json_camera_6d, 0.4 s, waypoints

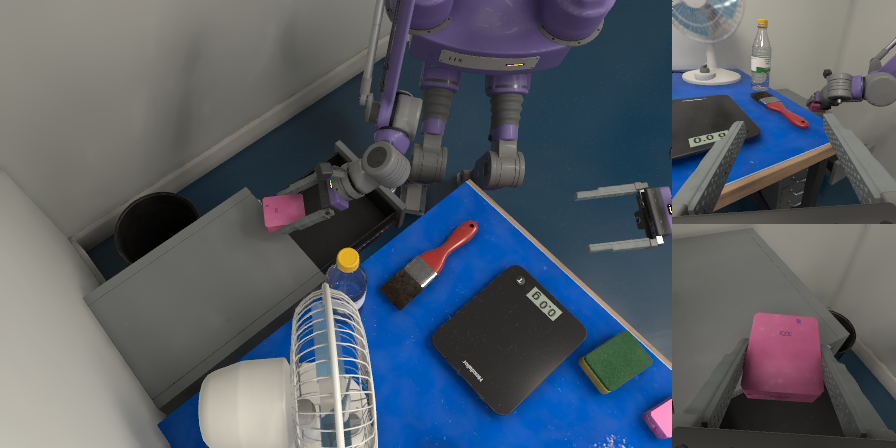R -103 -24 1158, -82 35 45, -14 -89 44, 68. L 424 -4 963, -99 12 1, -11 -96 27, 80. Camera 1707, 1 -45 -89
{"right": {"position": [-0.103, -0.024, 1.158], "rotation": [-0.553, -0.302, -0.776, -0.137, -0.886, 0.443], "gripper": 0.068}, "left": {"position": [0.424, -0.004, 0.963], "rotation": [-0.042, -0.266, -0.963, -0.108, -0.957, 0.269], "gripper": 0.080}}

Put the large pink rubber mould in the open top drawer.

{"right": {"position": [-0.068, -0.057, 1.216], "rotation": [-0.562, -0.366, -0.742, -0.005, -0.895, 0.445], "gripper": 0.058}, "left": {"position": [0.424, -0.004, 0.963], "rotation": [-0.042, -0.266, -0.963, -0.109, -0.957, 0.269], "gripper": 0.080}}
